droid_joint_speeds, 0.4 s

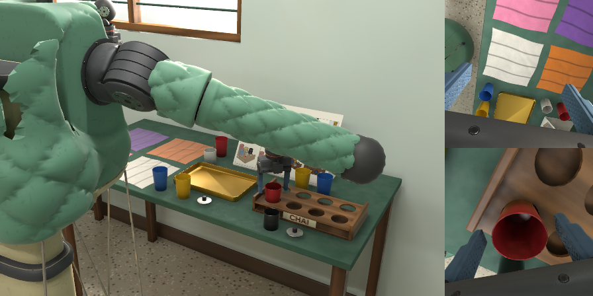R joints 44 64 -68 113 64 -79 7, 629 -379 868, 0 0 -100, 64 -77 0, 84. L joints 89 66 -81 116 93 -97 -43, 679 360 1223, 0 0 -100, 100 -7 0, 110. Torso joints 823. Base. Camera -738 -871 1626, 82 42 -39, 46 -89 1

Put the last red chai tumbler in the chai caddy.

[0.17, 0.00, 0.13, 0.14, 0.17, -0.27, 0.07, 0.24, 0.00, 0.00, 0.00, 0.00, 0.00, 0.00, 0.00, 0.00, 0.000, 0.000, 0.000, 0.000]
